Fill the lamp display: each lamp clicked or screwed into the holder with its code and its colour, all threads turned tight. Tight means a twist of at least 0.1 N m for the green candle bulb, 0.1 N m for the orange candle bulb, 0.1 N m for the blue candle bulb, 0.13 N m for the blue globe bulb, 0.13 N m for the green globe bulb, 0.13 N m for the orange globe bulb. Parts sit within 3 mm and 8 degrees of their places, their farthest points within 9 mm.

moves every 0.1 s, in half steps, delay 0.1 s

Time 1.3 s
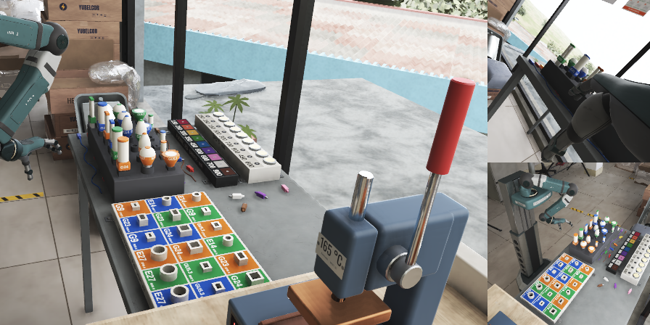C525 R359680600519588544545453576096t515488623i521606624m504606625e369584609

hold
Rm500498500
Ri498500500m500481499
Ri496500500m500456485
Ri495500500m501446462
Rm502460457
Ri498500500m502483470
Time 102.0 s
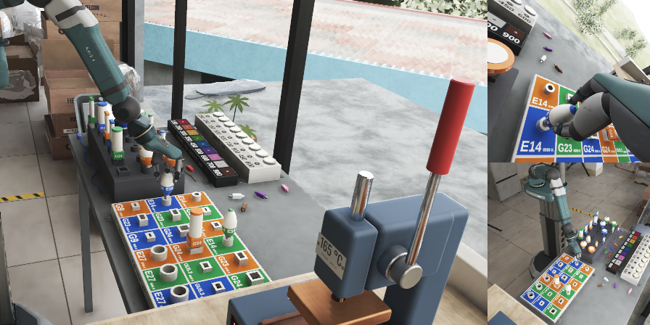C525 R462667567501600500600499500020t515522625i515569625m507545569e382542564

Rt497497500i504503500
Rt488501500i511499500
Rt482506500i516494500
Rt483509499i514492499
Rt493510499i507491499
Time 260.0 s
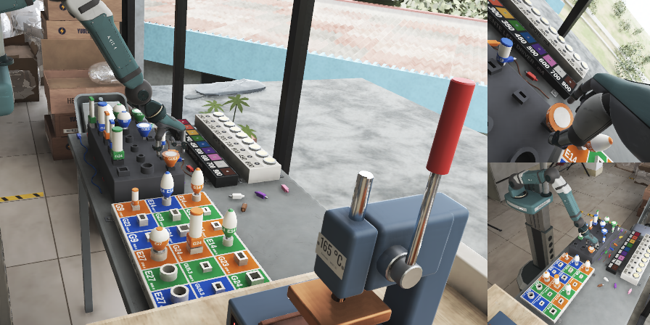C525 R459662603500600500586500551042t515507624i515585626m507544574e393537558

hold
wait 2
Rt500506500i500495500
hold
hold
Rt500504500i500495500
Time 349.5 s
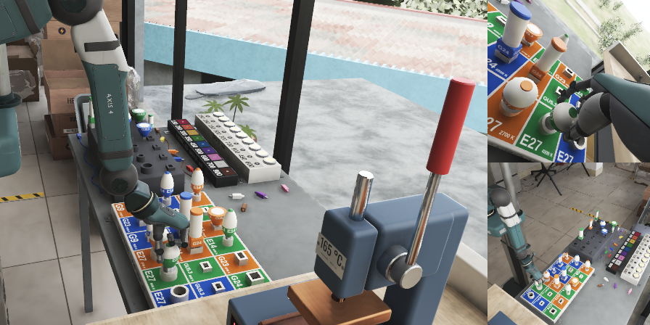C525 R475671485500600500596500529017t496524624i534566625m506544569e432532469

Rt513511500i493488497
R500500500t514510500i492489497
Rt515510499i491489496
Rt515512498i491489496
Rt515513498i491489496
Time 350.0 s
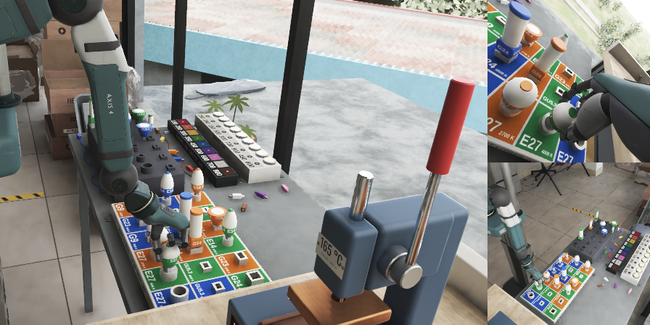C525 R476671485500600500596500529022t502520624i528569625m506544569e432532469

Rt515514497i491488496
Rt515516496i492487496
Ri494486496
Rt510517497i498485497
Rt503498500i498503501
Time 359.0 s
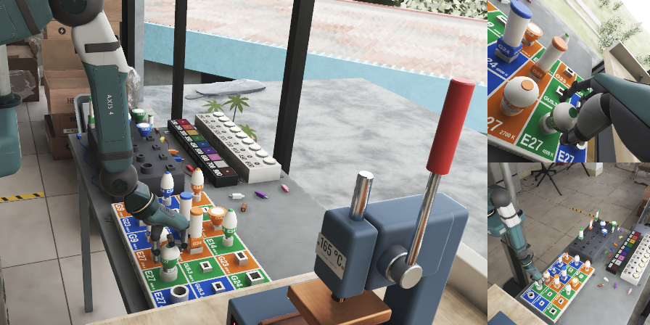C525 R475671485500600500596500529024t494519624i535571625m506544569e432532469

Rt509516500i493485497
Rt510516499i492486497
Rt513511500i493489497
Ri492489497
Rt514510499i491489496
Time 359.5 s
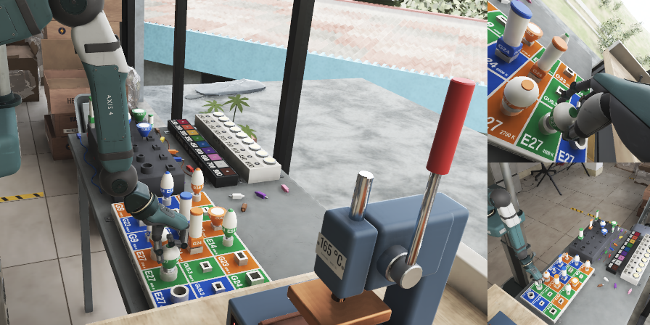C525 R475671485500600500596500529019t498522625i531567625m506544569e432532469

Rt515512498i491489496
Rt515513497i490489496
Rt515514497i491488496
Rt514516496i492487496
Rt512517497
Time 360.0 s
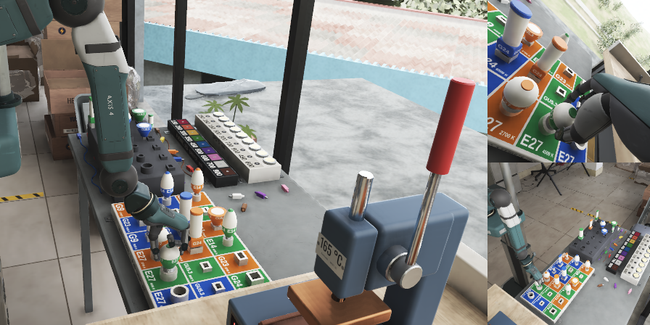C525 R475671485500600500596500529027t511517625i518572625m506544569e433532469

Rt509517496i498485497
Rt503498500i499503501
Rt501495500i499506501
Rt498495500i501505500
Rt491498500i508502500
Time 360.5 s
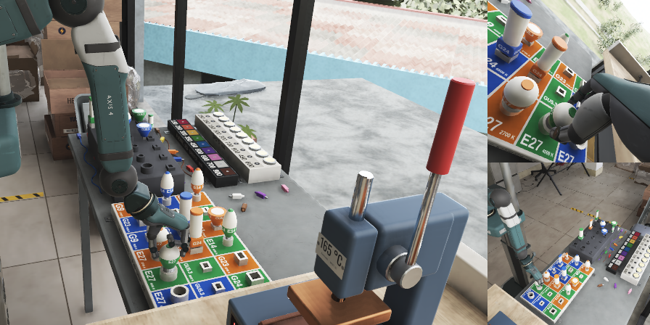C525 R475671485500600500596500529033t516513625i514578625m506544569e432532469

Rt483502500i516497500
Rt480507500i519493500
Rt485509499i513491499
Rt496512500i503490499
Rt506515500i495486498
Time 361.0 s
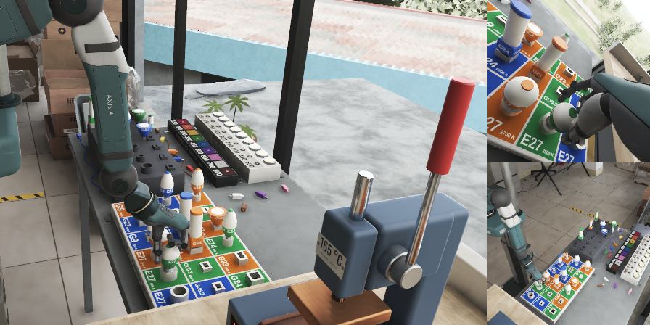C525 R475671485500600500596500529021t494521624i535569625m506544569e432532469

Rt511516499i492484496
Rt514512500i493488497
Ri492488497
R500500500t514511499i492489496
Rt514512498i491489496
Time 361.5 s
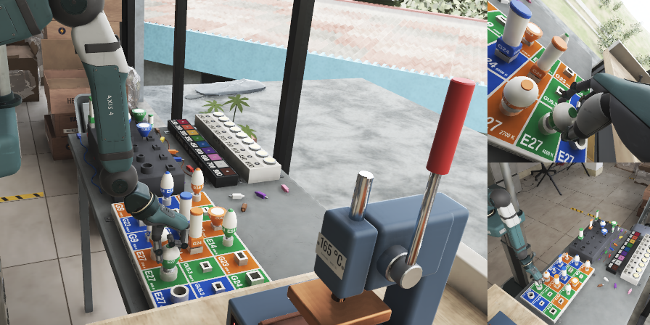C525 R475671485500600500596500529021t499521625i530568625m506544569e432532469

Rt515513498i490489496
Rt515514497i490488496
Rt514516496i492487496
Rt512517496i494485496
Rt510517496i497485497
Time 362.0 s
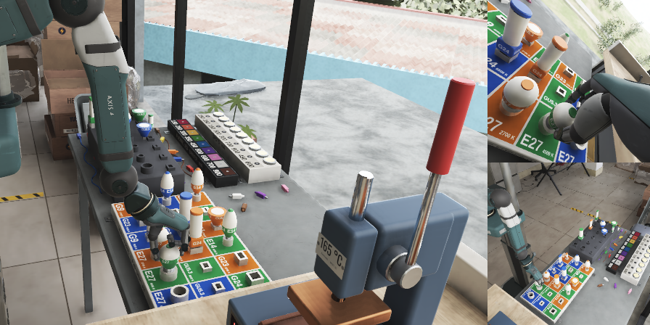C525 R475672485500600500596500529027t513517624i516573625m506544569e433532469

Rt504499500i498502501
Rt502496500i500505501
Rt500495500i499505500
Rt495497500i505503500
Rt486501500i513499500
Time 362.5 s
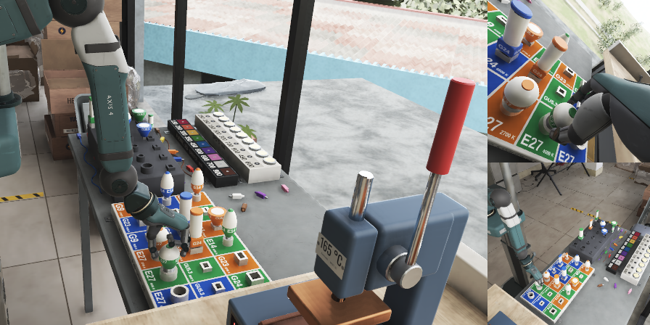C525 R475671485500600500596500529034t515512624i515578625m506544569e432532469

Rt480505500i519494500
Rt482508499i517492499
Rt492510500i508491499
Rt503514500i498488498
Rt510517500i492484497
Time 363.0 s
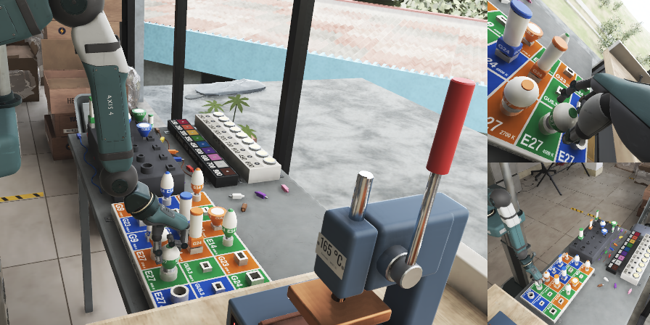C525 R475671485500600500596500529018t495523624i534567625m506544569e432532469

Rt513512500i492487497
R500500500i492488497
Rt513511499
Rt514512498i492489496
Rt515512498i491489496
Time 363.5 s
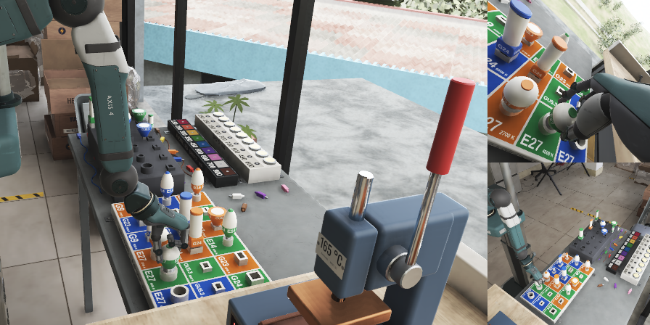C525 R475671485500600500596500529021t500521624i530568625m506544569e433532469

Rt515513497i490489496
Rt515515497i491487496
Rt514516497i492486497
Rt512517497
Rt505500499i496501500
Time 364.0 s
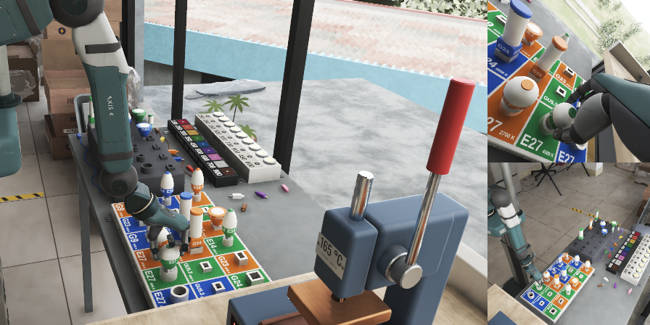C525 R475672485500600500596500529027t514517625i515573625m506544569e433532469

Rt502497499i498503500
Rt502496500i499505500
Rt498497500i502503500
Rt490499500i510501500
Rt482504500i517496500
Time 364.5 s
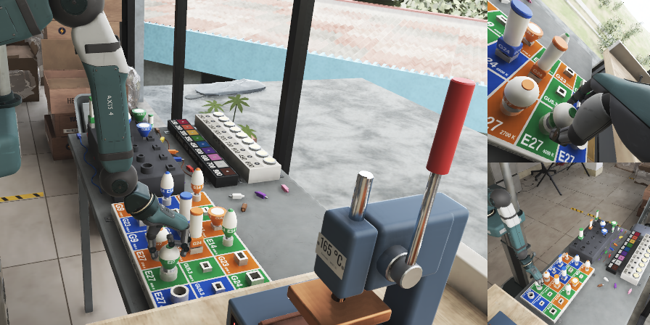C525 R475671485500600500596500529034t513512624i517578625m506544569e433532469

R500500500t480507500i518493500
Rt487509500i511491499
Rt499512500i502489499
Rt508516500i494485498
Rt511517499i492485497
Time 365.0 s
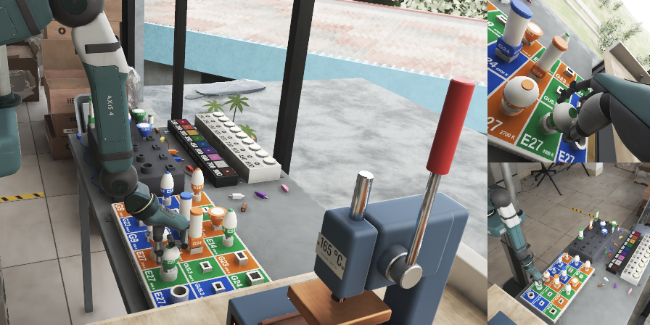C525 R475672485500600500596500529017t495523624i534566625m506544569e433532469

Rt513511500i493488497
Ri492489496
Rt514511499i491489496
Rt515512498i491489496
Rt515513497i491489496
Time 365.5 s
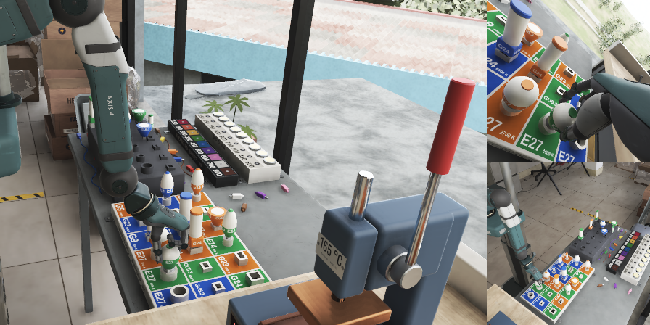C525 R475672485500600500596500529022t502520625i527569625m506544569e433532469

Rt515514497i492488496
Rt514515496i493487496
Rt512517497i494486497
Rt510517497
Rt503498500i497502500
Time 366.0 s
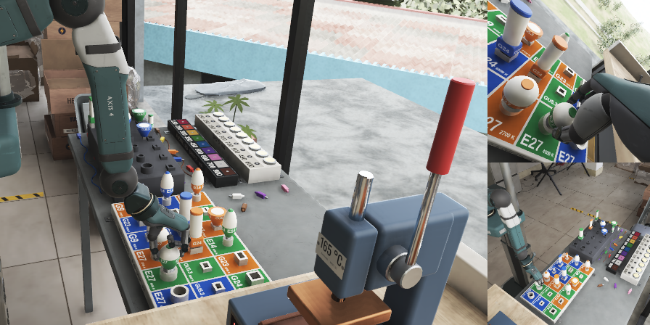C525 R475672485500600500596500529027t516517625i514573625m506544569e433533469

Rt501495499i499505500
Rt500495500i500505500
Rt493497500i506503500
Rt485502500i515498500
Rt480507500i519494500
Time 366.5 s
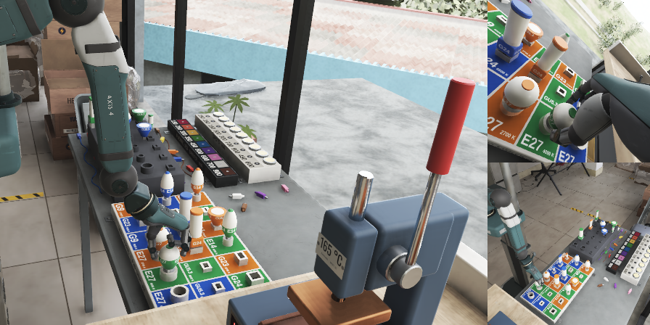C525 R475672485500600500596500529034t509512624i521578625m506544569e433532469

Rt484509500i515492500
Rt494510500i506490499
Rt505514500i497487498
Rt510517499i492484496
Rt513512500i492488497
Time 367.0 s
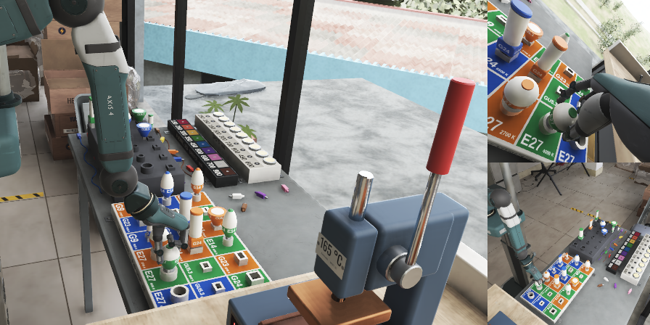C525 R475672485500600500596500529017t496523624i534566625m506544569e433532469

R500500500i492488497
Rt513511499i491488496
Rt514512498i491488496
Rt515513498i491488496
Rt515514497i491488496
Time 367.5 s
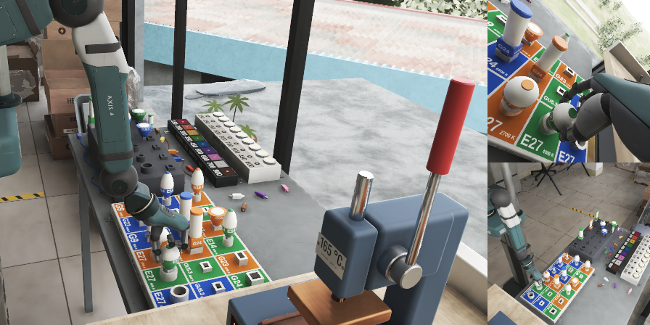C525 R475672485500600500596500529024t503518625i526570625m506544569e433532469

Rt514516497i491487496
Rt513517496i493485496
Rt510518496i496484497
Rt503500499i497501500
Rt501497499i499504500
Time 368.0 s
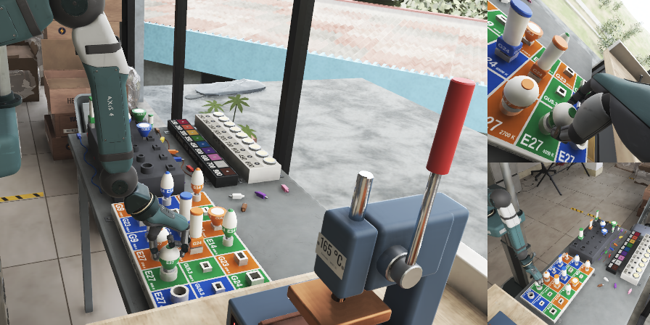C525 R475672485500600500596500529028t517516624i514574625m506544569e433533469

Rt500496500i499504500
R500500500t496497500i503503500
Rt488500500i512500500
Rt481505500i518495500
Rt481508500i518492500
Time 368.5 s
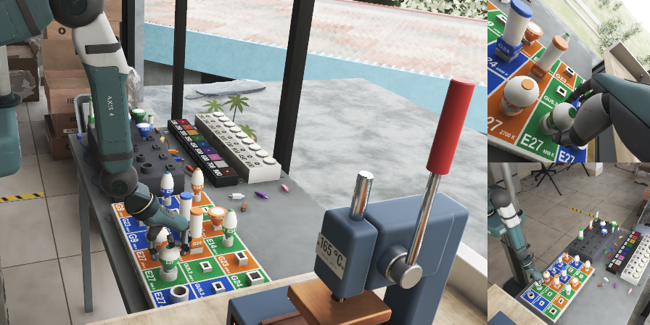C525 R475672485500600500596500529032t504514624i526576625m506544569e433533469

Rt490509500i510491499
Rt501513500i500489499
Rt509516499i493485497
Rt510516499i492485497
Rt513511500i493489497
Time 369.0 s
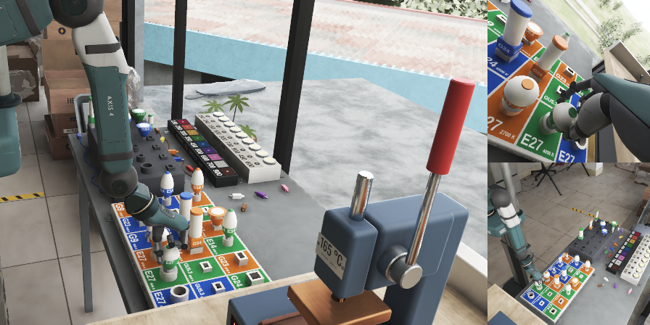C525 R475672485500600500596500529016t496524624i533566625m506544569e433533469

Ri492489497
Rt514511499i491490496
Rt515512498i491489496
Rt515513497i490489496
Rt515514497i491488496
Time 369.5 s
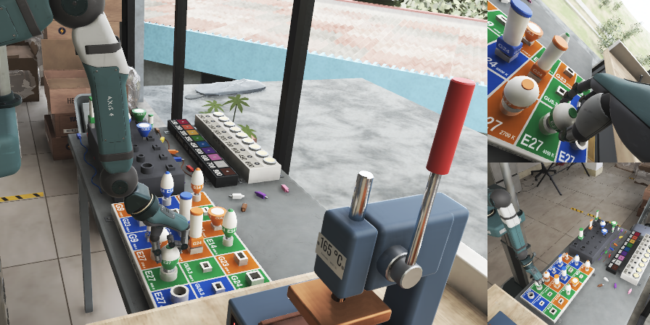C525 R475672485500600500596500529024t504518624i525570625m506544569e433533469

Rt514516497i492487497
Rt512517497
Rt510517496i498485497
Rt503498499i498503500
Rt502495499i499505500
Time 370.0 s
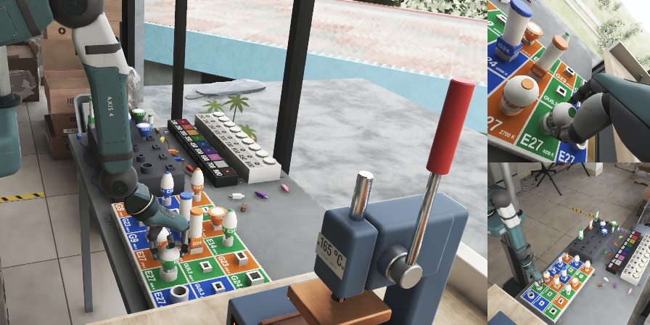C525 R475672485500600500596500529028t516516624i514574625m506544569e433533469

Rt499496500i501505500
Rt491498500i508502500
R499500498t483502500i516497500
Rt480507500i519493500
Rt485509500i513492500
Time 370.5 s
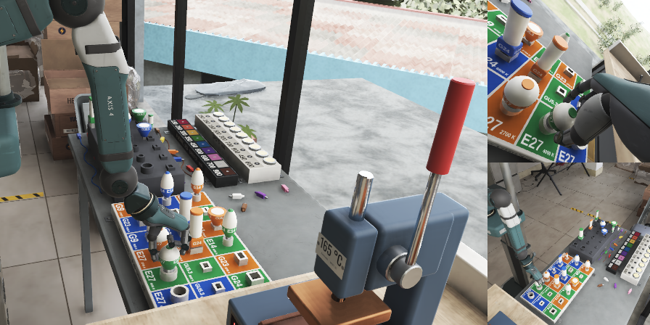C525 R475672485500600500596500529030t500515624i530575626m506544569e433533469

Rt496511500i503490499
Rt506515500i495486498
R500500500t511517499i492484496
Rt513511500i493488497
Rt513511500i492488497
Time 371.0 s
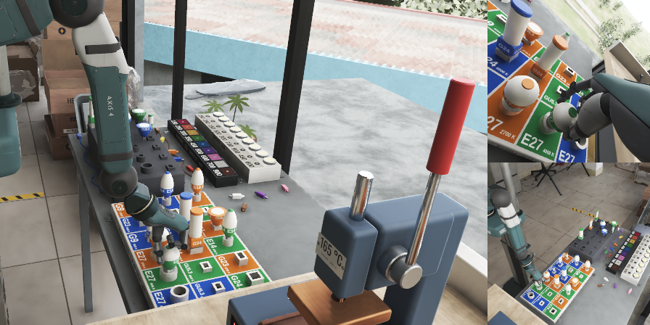C525 R475672485500600500596500529017t496523624i533567625m506544569e433533469

Rt514511499i491489496
Rt514512499i491489496
Rt515513498i491488496
Rt515514497i491488496
Rt515515496i492487496
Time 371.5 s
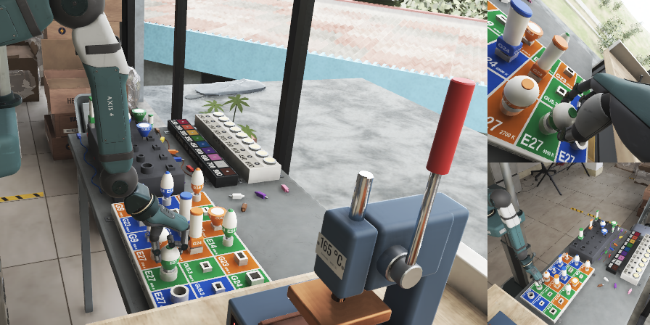C525 R475672485500600500596500529025t507518625i523572625m506544569e433533469

Rt513516496i494485496
hold
Rt503499500i497502500
Rt502496500i499505500
Rt501495500i499505500
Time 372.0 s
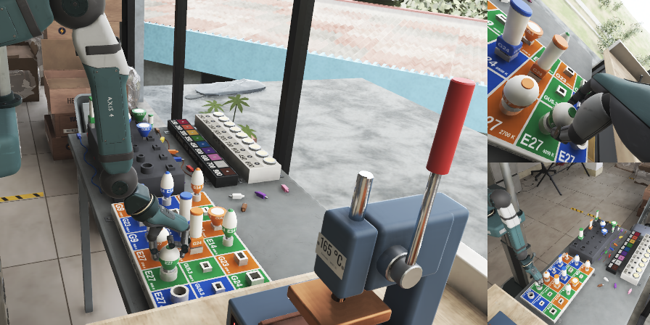C525 R475672485500600500596500529030t516515624i514575625m506544569e433533469

Rt495497500i505503500
Rt486501500i513499500
Rt480506500i519495500
Rt482508500i517492500
Rt492510500i508491500
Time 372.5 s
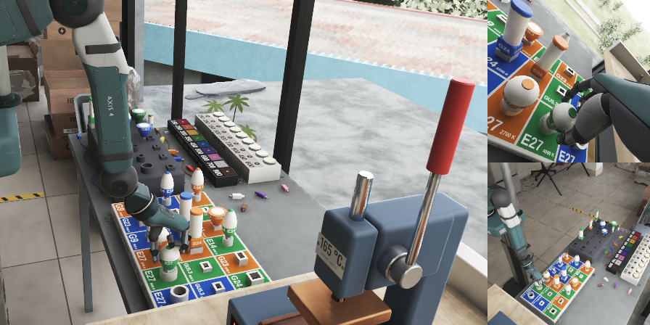C525 R475672485500600500596500529028t497517625i533573625m506544569e433533469

Rt503514500i498487498
Rt510517500i492484497
Rt513512500i492487497
R500500500i492488497
Rt513510499i492489496
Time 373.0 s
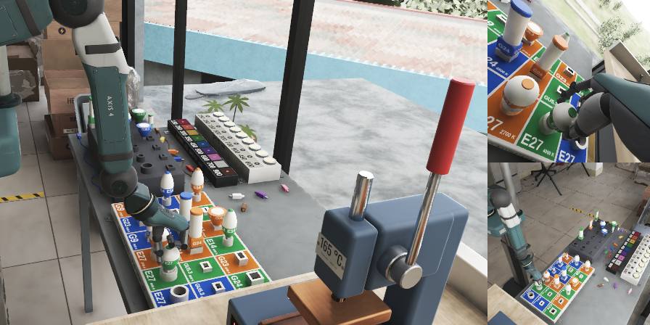C525 R475672485500600500596500529018t498522625i532567625m506544569e433533469

Rt513511498i491489496
Rt515512498i491489496
Rt515513497i490488496
Rt515515497i491487496
Rt514516497i493486497
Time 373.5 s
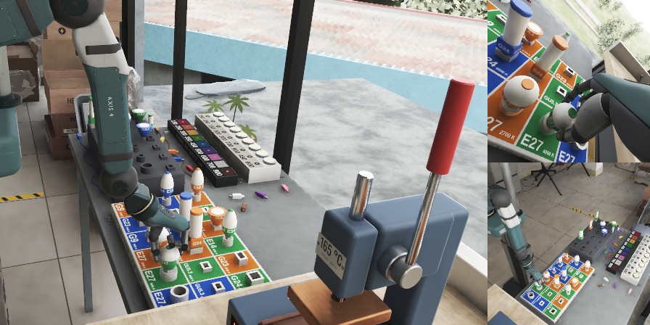C525 R475672485500600500596500529027t509517624i520572625m506544569e433533469

Rt511517497i496485497
Rt505500499i497501500
Rt502497499i498503500
Rt502496500i499504500
Rt498497500i502503500
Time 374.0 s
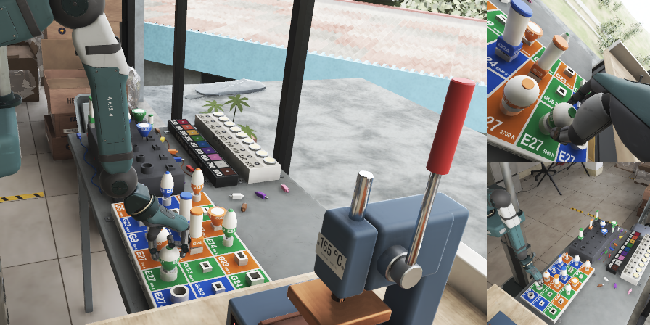C525 R475672485500600500596500529032t516514624i514576625m506544569e433533469

Rt489499500i509501500
Rt482504500i517496500
R500500500t480507500i518493500
Rt488509500i512492500
Rt499512500i502489499
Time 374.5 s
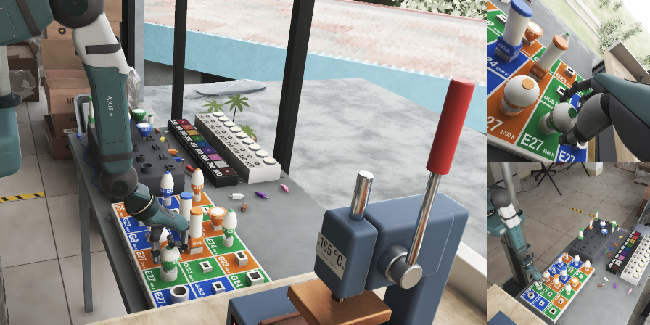C525 R475672485500600500596500529025t494518624i534572626m506544569e433533469

Rt508516500i494485497
Rt510517499i492484496
Rt513511500i493488497
Ri492489497
Rt514511499i491489496
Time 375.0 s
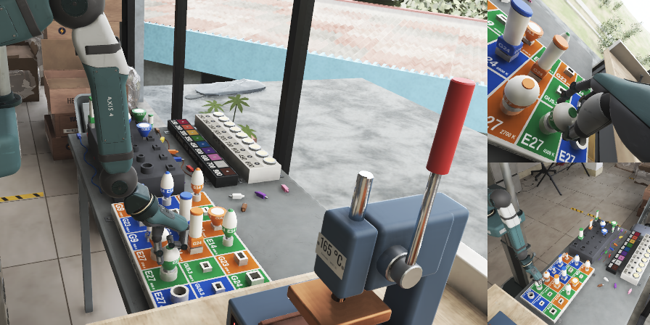C525 R475672485500600500596500529019t498522625i532567625m506544569e433533469

Rt515512498i491489496
Rt515513497i491489496
Rt515514497i491488496
Rt514515496i492487496
Rt512516496i494486496
